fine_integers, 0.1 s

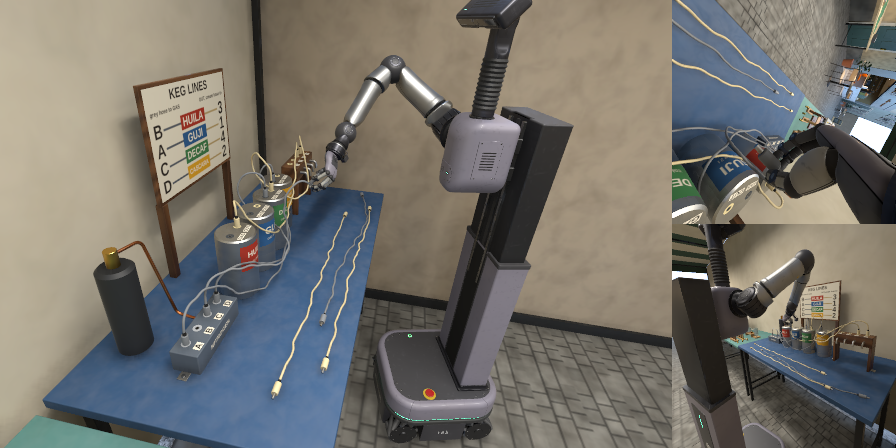R 524 -51 272, 79 5 -62, -27 93 -27, 9, tips 12 27 104, 19 51 104, 5 47 105, -8 36 48. Base. Camera 557 1019 726, -9 -87 -48, -100 8 5
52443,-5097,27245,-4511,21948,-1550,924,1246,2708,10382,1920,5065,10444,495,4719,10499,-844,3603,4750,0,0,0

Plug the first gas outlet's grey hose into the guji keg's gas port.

54913,-1480,31966,-1911,19973,-2840,0,1363,4068,9936,1845,4510,10256,457,4015,10148,-839,3526,4809,-14,13,6
